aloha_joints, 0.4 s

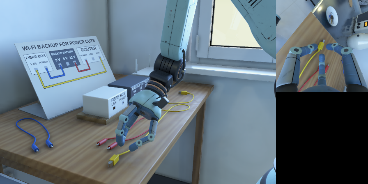R joints 34 25 129 69 58 -101, 349 -43 831, 30 68 -67, 93 -4 37, 29, tips 0 -23 147, 19 11 146, -19 11 147. Torso joints 185. Base. Camera 130 499 1144, 31 -91 -29, -95 -32 0
[0.599, 0.439, 2.250, 1.211, 1.014, -1.764, 0.20, 0.000, -0.023, 0.147, 0.019, 0.011, 0.146, -0.019, 0.011, 0.147, 0.185, 0.000, 0.000, 0.000]

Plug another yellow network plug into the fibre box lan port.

[0.578, 0.455, 2.248, 1.237, 1.001, -1.776, 0.20, 0.000, -0.022, 0.147, 0.019, 0.011, 0.146, -0.020, 0.011, 0.147, 0.185, 0.000, 0.000, 0.000]
